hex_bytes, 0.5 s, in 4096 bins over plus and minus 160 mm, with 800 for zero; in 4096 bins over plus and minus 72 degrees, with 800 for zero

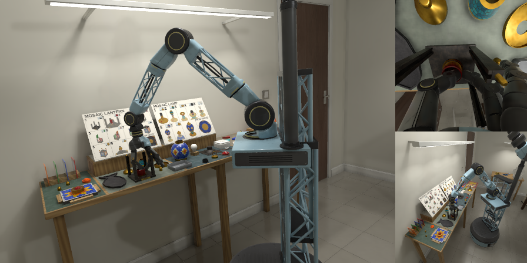R -337 450 1368, 6 100 -3, 87 -4 50, 0, tips 0 -12 175, 30 95 177, 0 9 177, -30 95 177. Base. Camera 502, -2 20 98, 100 9 0

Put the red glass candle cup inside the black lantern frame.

80580182D800800800FFF8007DC81280080080080082C81B800800800800800800
